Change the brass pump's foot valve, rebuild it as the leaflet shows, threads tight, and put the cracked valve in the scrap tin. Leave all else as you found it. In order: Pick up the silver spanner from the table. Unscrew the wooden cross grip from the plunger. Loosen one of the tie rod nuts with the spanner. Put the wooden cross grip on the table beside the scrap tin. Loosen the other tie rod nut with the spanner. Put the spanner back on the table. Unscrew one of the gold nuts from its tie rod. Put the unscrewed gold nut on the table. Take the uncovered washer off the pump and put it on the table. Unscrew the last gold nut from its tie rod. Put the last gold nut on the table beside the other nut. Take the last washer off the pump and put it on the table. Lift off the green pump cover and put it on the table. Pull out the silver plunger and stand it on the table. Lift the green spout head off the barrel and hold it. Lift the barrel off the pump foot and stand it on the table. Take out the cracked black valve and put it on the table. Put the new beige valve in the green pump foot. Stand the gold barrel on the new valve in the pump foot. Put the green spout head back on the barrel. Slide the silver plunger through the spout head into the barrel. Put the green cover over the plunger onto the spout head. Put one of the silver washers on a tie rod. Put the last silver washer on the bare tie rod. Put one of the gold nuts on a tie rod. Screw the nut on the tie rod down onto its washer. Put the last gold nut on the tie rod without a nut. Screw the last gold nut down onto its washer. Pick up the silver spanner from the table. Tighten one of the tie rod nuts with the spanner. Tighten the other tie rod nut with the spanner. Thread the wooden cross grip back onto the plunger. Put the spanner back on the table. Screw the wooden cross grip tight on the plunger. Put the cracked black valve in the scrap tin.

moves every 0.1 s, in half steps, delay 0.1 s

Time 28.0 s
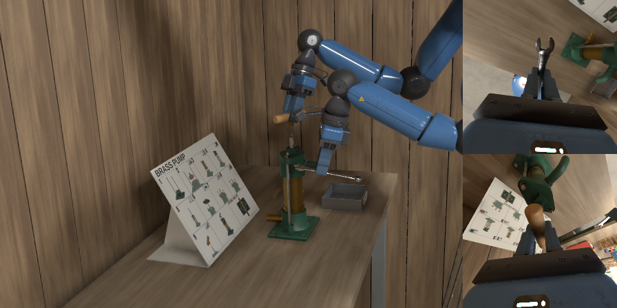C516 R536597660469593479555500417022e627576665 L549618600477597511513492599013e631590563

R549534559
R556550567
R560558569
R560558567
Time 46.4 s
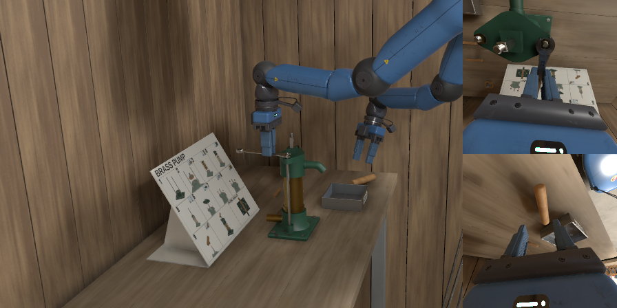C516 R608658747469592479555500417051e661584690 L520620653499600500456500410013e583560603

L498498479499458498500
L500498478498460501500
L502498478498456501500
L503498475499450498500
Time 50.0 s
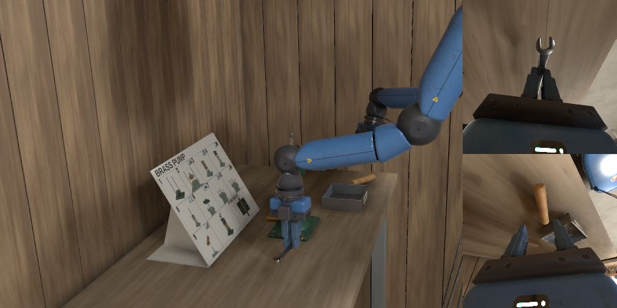C516 R608658747468592479555500417051e661584690 L530667592501600500589499455013e602583571

L505546485499492503500
L502540495
L500530500500500500500
L502522499500500500529
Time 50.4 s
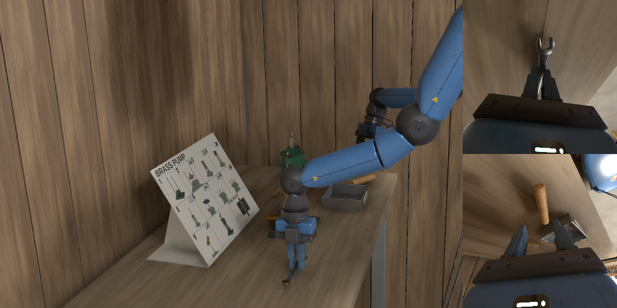C516 R608658747468593479555500417051e661584690 L531677588500600500593500462013e600582570

L500510500
hold
hold
hold
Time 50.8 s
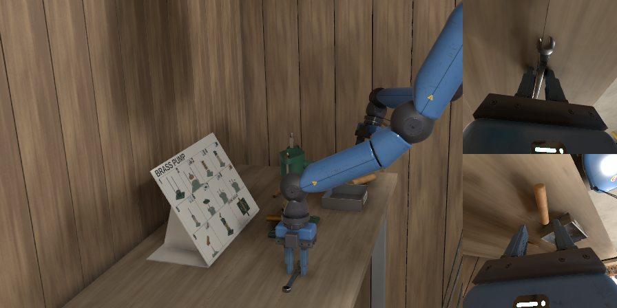C516 R608658747468593479555500417051e661584690 L531681588500600500593500462033e598581571

hold
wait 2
L500486500
L500472500500500500488
L501466502500502500500
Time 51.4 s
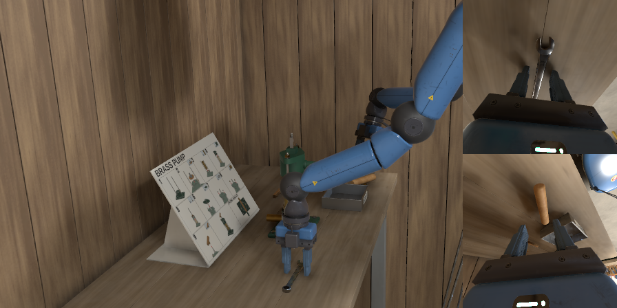C516 R608658747469593479555500417051e661584690 L531680588500600500593500462042e599582570

L501464504500508500500
L501458513500526500500
L500452526500546500500
L500446539499568498500
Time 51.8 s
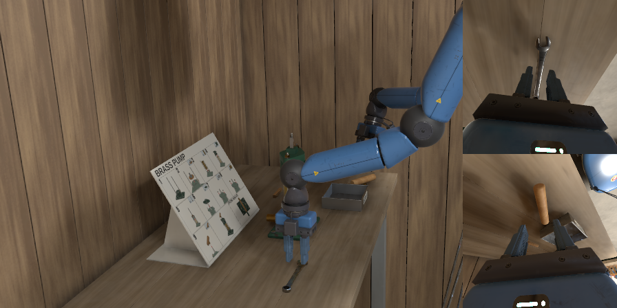C516 R608658747468592479555500417051e661584690 L531672589499600500589500454030e603584570

L500440548499586498500
L499440550500594500500
L499442552500596500500
L499442552500596500500
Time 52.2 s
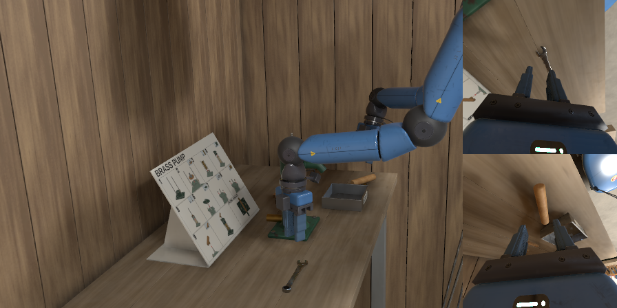C516 R608658747469593479555500417051e661584690 L531659599499600500547500411030e605584572

L499442550500596500500
L500442549499596498500
L501442551499596498500
L499442552500596500500
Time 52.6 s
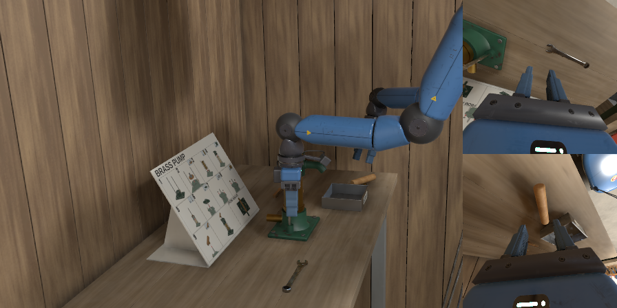C516 R608658747468593479555500417051e661584690 L531646610499600500475499403030e604583576

L501442551500596500500
L501442551500596500500
L499440552499596498500
L499440550499596498500
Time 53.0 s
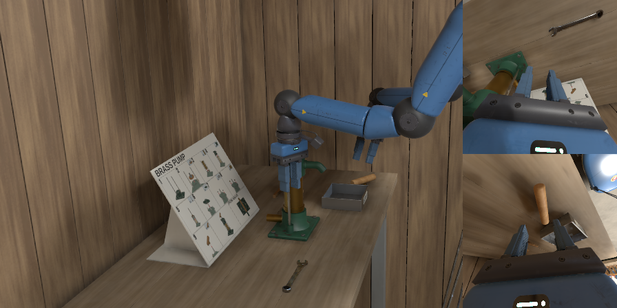C516 R608658747468593479555500417051e661584690 L531634622499600500417499444030e601581581

L500442549500596500500
L501444551500596500500
L501442551500596500500
L501446551500594500500
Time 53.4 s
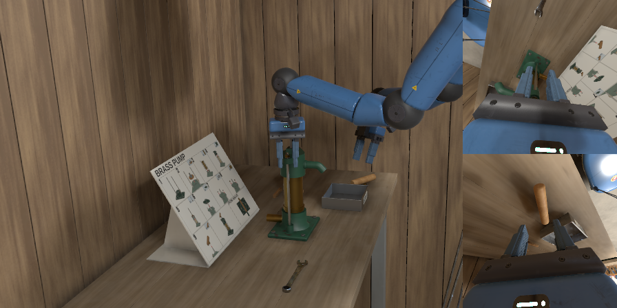C516 R608658747469593479555500417051e661584690 L531621633499600500401499514030e596576588

L503452551500592500500
L505464543500580500500
L506476536500566500500
L505494524499546498500
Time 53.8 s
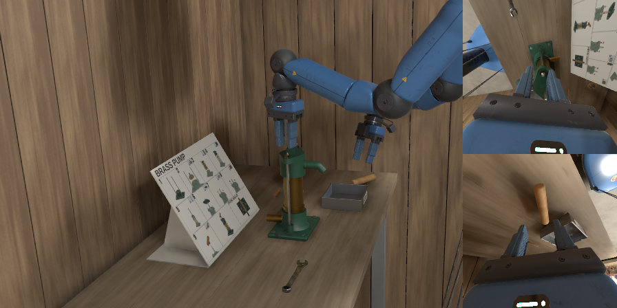C516 R608658747468593479555500417051e661584690 L532610644499600500432499573030e593571595

L503510514500526500500
L502520506500510500500
L500522500500502500500
L500514500
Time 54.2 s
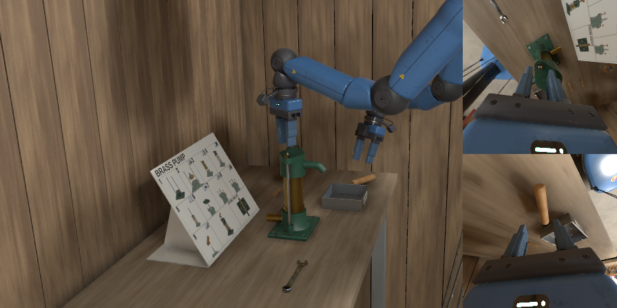C516 R608658747468593479555500417051e661584690 L533612648500600500451500587030e592570597

hold
hold
hold
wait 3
L499512498
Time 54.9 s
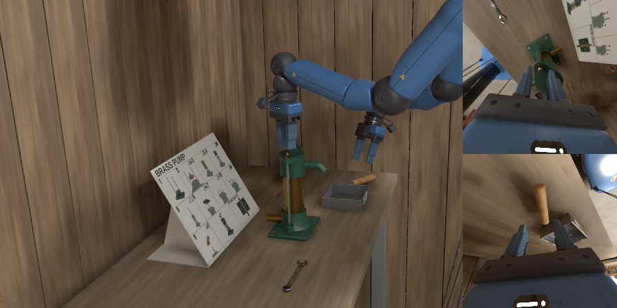C516 R608658747468593479555500417051e661584690 L533614648500600500451500587030e593570597

L499524498500502500500
L501528497
L502524499
L502514499
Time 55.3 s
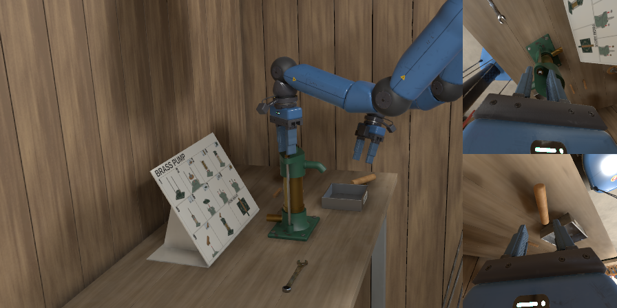C516 R608658747468593479555500417051e661584690 L533618647500600500452500587030e593571596

hold
hold
L500498500500500500477
hold
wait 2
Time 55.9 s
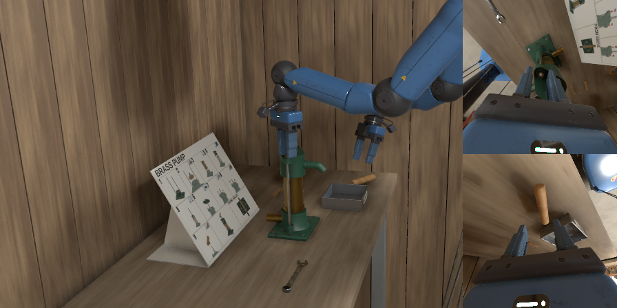C516 R608658747468593479555500417051e661584690 L533620647500600500452500587030e593571596

hold
hold
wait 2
L501500497500500500495
hold
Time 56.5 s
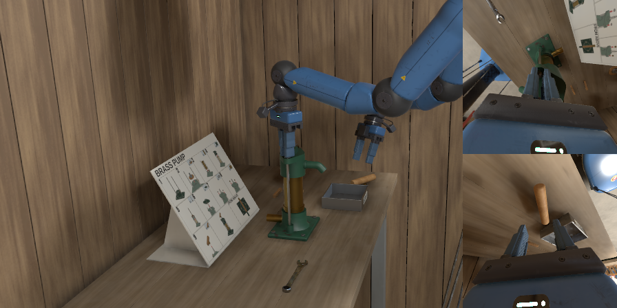C516 R608658747468593479555500417051e661584690 L533620648500600500452500588012e593571596

hold
L499500498500450500500
L499500498500402500500
L499500498500386500500
L501500497500384500500
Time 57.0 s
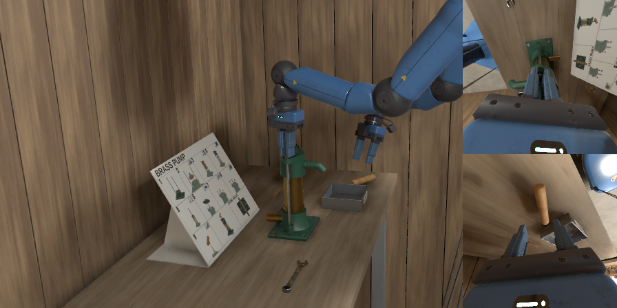C516 R608658747468592479555500417051e661584690 L533620648500600500417500556012e593571596

L501498497500384500500
L501498497500384500500
L501498497500382500500
L501498497500382500500
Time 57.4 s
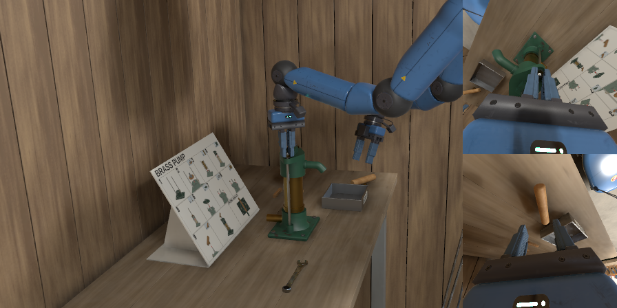C516 R608658747469593479555500417051e661584690 L533619648500600500404500472012e594571596

L501498497500384500500
L501498497500384500500
L501498497500384500500
L501498497499384498500
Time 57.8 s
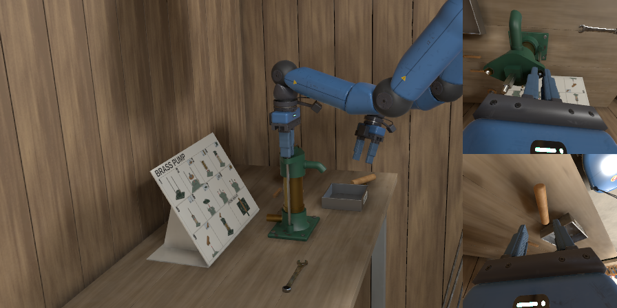C516 R608658747469593479555500417051e661584690 L533619648499600500461500408012e594571596

L501498497499384498500
L501498497500384500500
L501498497500384500500
L501498497500382500500
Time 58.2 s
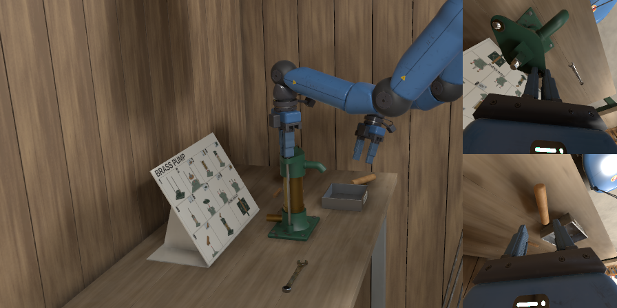C516 R608658747469593479555500417051e661584690 L533619647500600500546500411012e593571596

L501498497500382500500
L501498497500384500500
L501498497500384500500
L501498497500384500500
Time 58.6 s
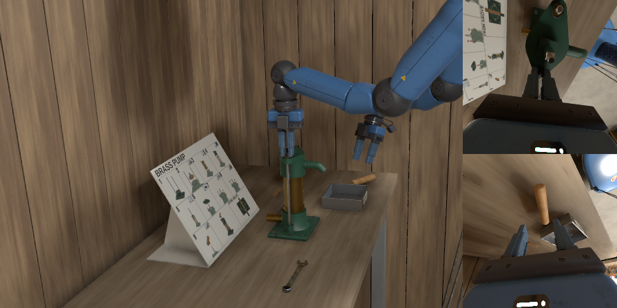C516 R608658747469593479555500417051e661584690 L533619647500600500598500480012e593571596

L501498497499384498500
L501498497499392498510
L501498497500432500500
L501498497498476501500
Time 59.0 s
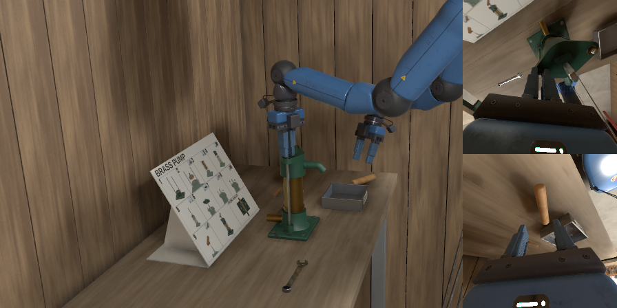C516 R608658747468592479555500417051e661584690 L533619647500600500582499557012e593571596

hold
L500498500500500500500
hold
L500500500500508500500
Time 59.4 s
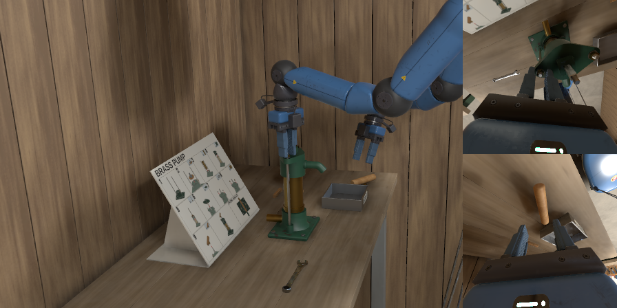C516 R608658747468593479555500417051e661584690 L533619647500600500579500561022e593571596

L500500500500550500500
L500500500500592500500
L500500500500610500500
L500498500500614500500
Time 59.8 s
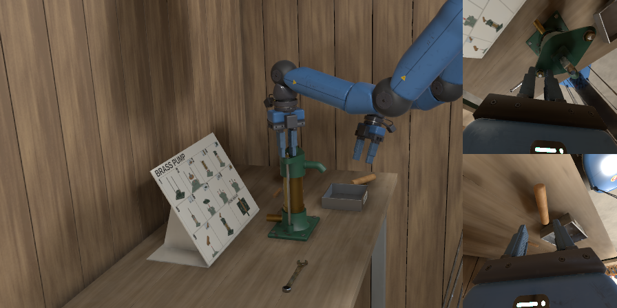C516 R608658747468593479555500417051e661584690 L533619647500600500598500519022e593571596

L500498500500616500500
L500500500500616500500
L500500500500616500500
L502500499500616500500
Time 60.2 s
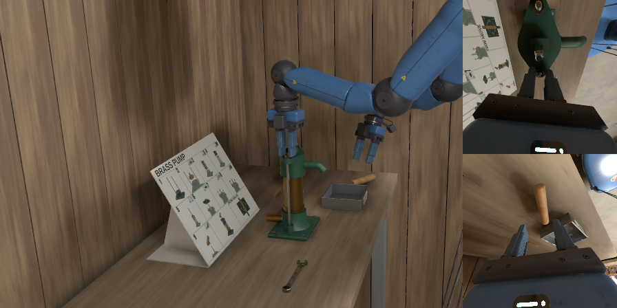C516 R608658747468593479555500417051e661584690 L533619647500600500577500437022e593571596

L502498499500614500500
L500500500500614500500
L500500500500616500500
L500500500500616500500
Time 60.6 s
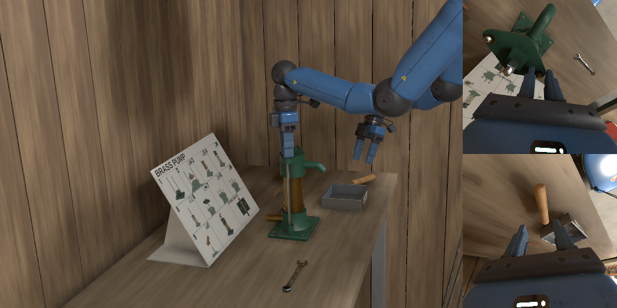C516 R608658747468593479555500417051e661584690 L533619647500600500501500400022e594571596

L500498500500614500500
L500498500500614500500
L500498500498614501500
L500500500498616501500
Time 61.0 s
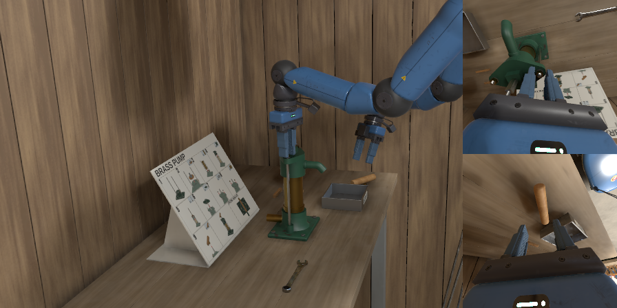C516 R608658747468593479555500417051e661584690 L533619647500600500424500435022e593571596

L502500499500616500500
L502500499500614500500
L499500498500614500500
L500500500500616500500
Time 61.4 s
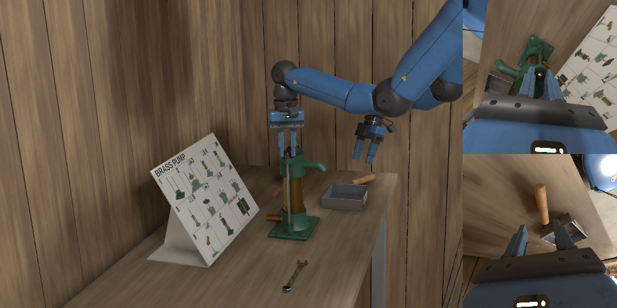C516 R608658747468593479555500417051e661584690 L533619647500600500401500516022e594571596

L500498500500616500500
L500498500500616500500
L500500500500614500500
L502500499500606500488
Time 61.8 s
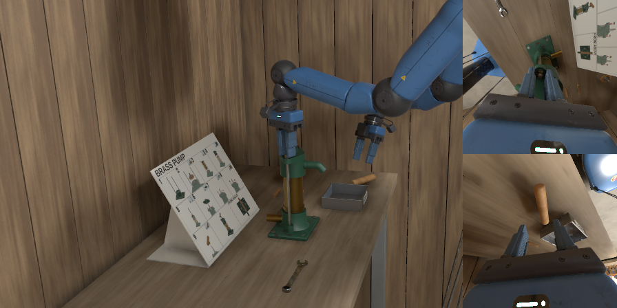C516 R608658747468593479555500417051e661584690 L533619647500600500449500586022e593571596

L502498499500566500500
L500498500500524500500
L500500500
hold
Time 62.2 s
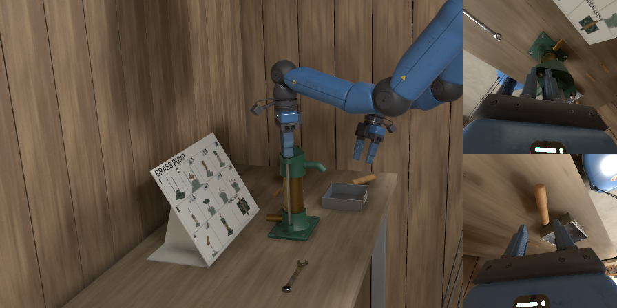C516 R608658747468593479555500417051e661584690 L533619648500600500488500599013e593571596

hold
L501500497500492500500
L501500497500452500497
L499500498500408500500
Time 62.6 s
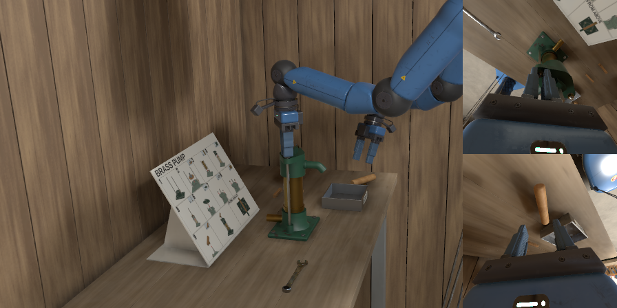C516 R608658747468592479555500417051e661584690 L533619648500600500481500598013e593571596

L499500498500388500500
L499500498500384500500
L501500497500384500500
L501500497500384500500
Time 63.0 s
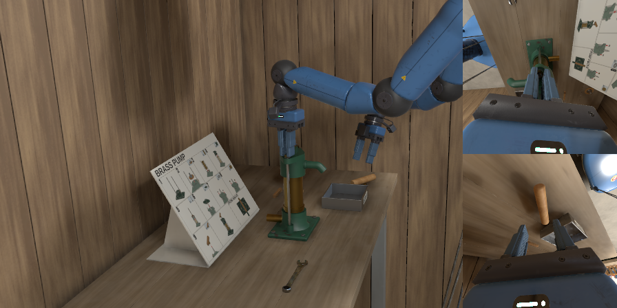C516 R608658747468592479555500417051e661584690 L533619648500600501414500551012e593571596

L501500497500386500500
L501500497499386498500
L501500497499384498500
L501500497500384500500
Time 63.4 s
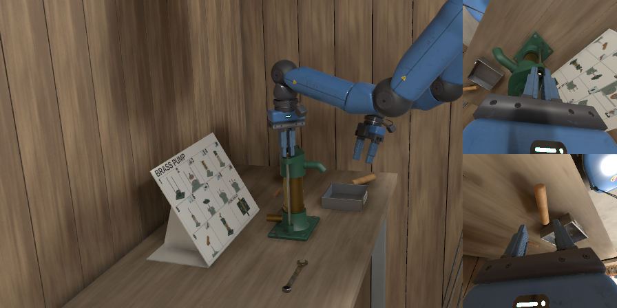C516 R608658747468592479555500417051e661584690 L533619648500600500405500468012e593571596

L501500497500384500500
L501500497499384498500
L501500497499386498500
L501500497500386500500
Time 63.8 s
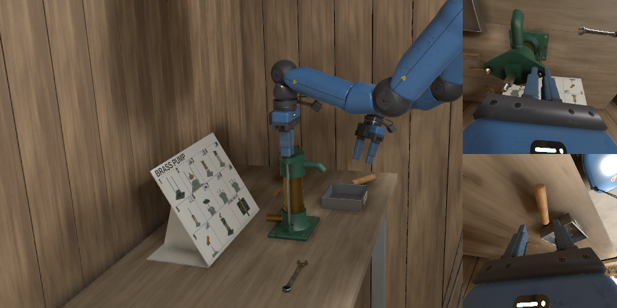C516 R608658747468592479555500417051e661584690 L533619648500600500464500407012e593571596

L501500497500386500500
L501500497499384498500
L501500497499384498500
L501500497500386500500
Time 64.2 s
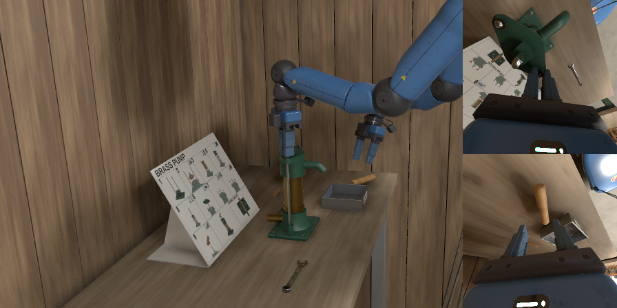C516 R608658747468592479555500417051e661584690 L533619647500600500549500413012e593571596

L501500497500386500500
L501500497500384500500
L501500497500384500500
L501500497499384498500
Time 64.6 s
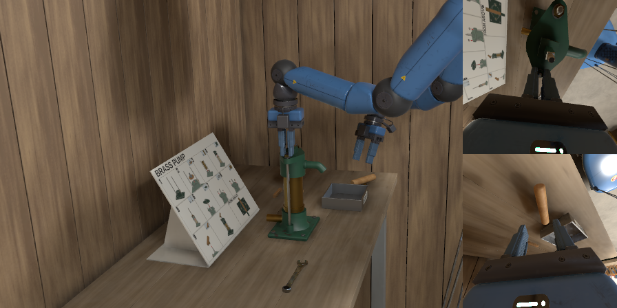C516 R608658747468592479555500417051e661584690 L533619647500600500598500481012e593571596

L501500497499384498500
L501500497498394501509
L501500497498434501500
L501500497500476500500
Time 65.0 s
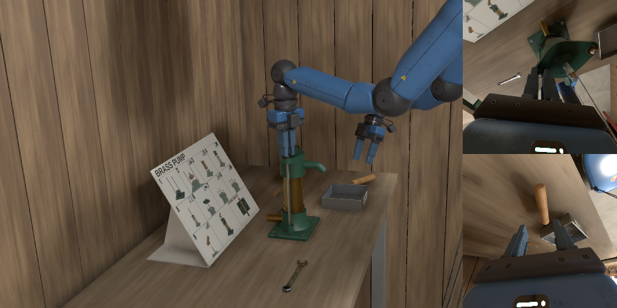C516 R608658747468592479555500417051e661584690 L533619647500600500582500557012e593571596

hold
hold
hold
hold
hold
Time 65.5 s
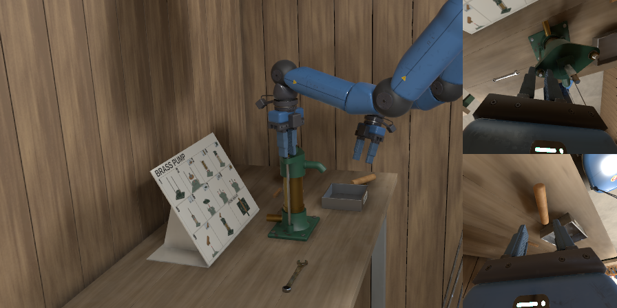C516 R608658747468593479555500417051e661584690 L533619647500600500579500561021e593571596

L500498500500550500500
L500498500500598500500
L500500500500612500500
L500500500500614500500
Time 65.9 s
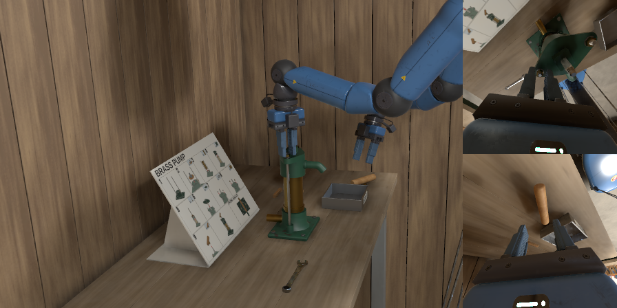C516 R608658747468593479555500417051e661584690 L533619647500600500596500529021e593571596

L500500500500616500500
L500498500500616500500
L500500500500614500500
L500500500500614500500
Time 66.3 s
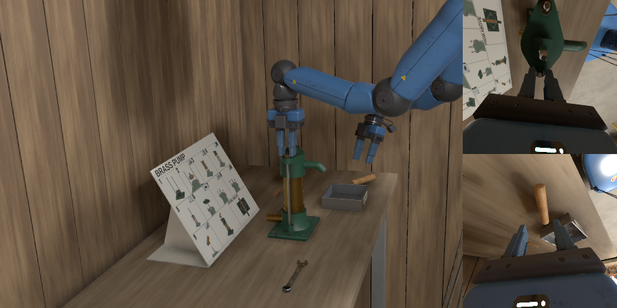C516 R608658747468593479555500417051e661584690 L533619647500600500584500445021e593571596

L502500499500616500500
L502498499500616500500
L500498500500616500500
L500500500500614500500
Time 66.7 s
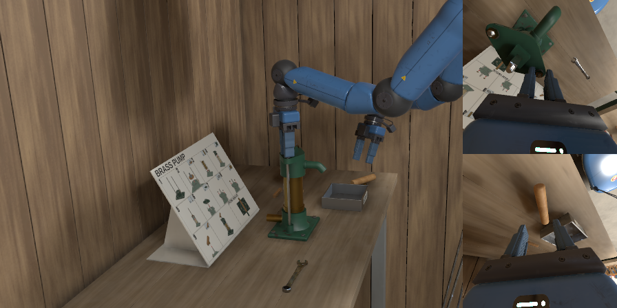C516 R608658747468593479555500417051e661584690 L533619647500600500512500401021e593571596

L500500500500614500500
L499500498500614500500
L499498498500616500500
L500500500500616500500
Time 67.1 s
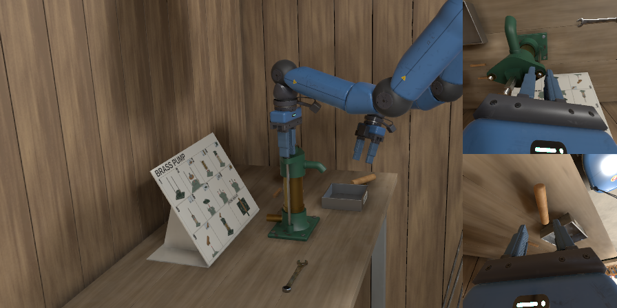C516 R608658747468593479555500417051e661584690 L533619647500600500432500427021e593571596

L500500500500614500500
L500500500500614500500
L500498500500616500500
L502498499501616502500
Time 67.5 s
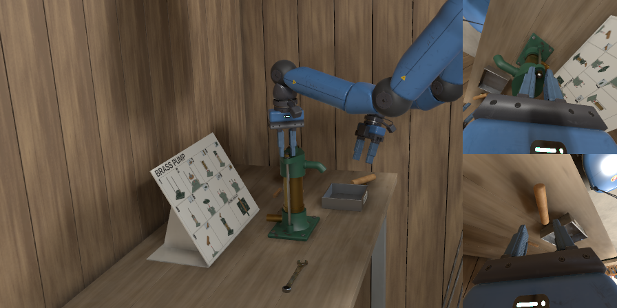C516 R608658747468593479555500417051e661584690 L533619647500600500400500505021e593571596

L502500499501614502500
L502500499500614500500
L500498500500616500500
L500500500500608500488
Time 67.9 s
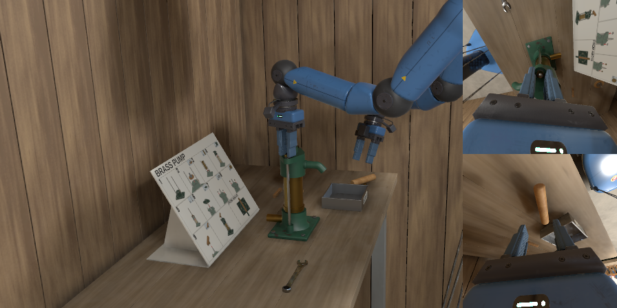C516 R608658747468593479555500417051e661584690 L533619647500600500440500580021e593571596

L500500500500566500500
L500500500500522500500
hold
hold
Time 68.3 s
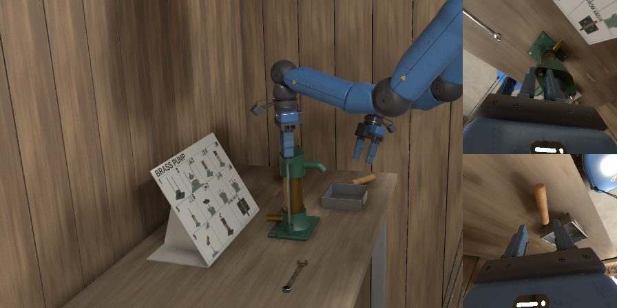C516 R608658747468593479555500417051e661584690 L533619647500600500487500599021e593571596

hold
L501498497500492500500
L501498497500452500500
L501498497500408500500
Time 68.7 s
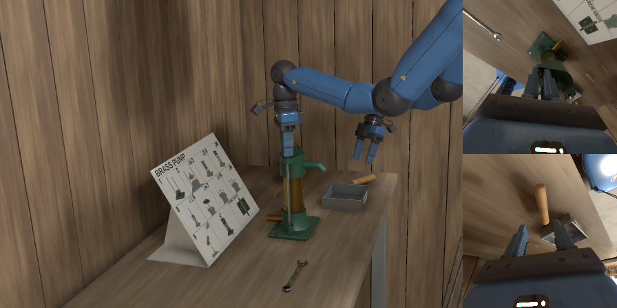C516 R608658747468592479555500417051e661584690 L533619648500600500485500599012e593571596

L501498497500388500500
L501498497498384501500
L501498497498384501500
L501498497500386500500
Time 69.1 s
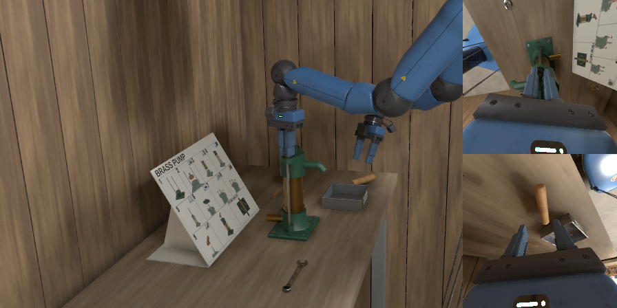C516 R608658747469593479555500417051e661584690 L533619647500600500420500560012e593571596

L501498497500384500500
L501498497500384500500
L501498497500386500500
L501498497499384498500
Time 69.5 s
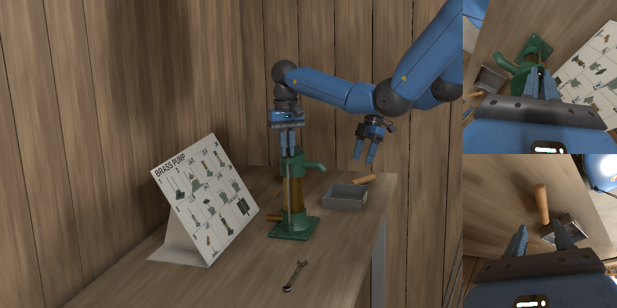C516 R608658747469593479555500417051e661584690 L533619647499600500402499478012e594571596

L501498497499384498500
L501498497500384500500
L501498497500386500500
L501498497500386500500
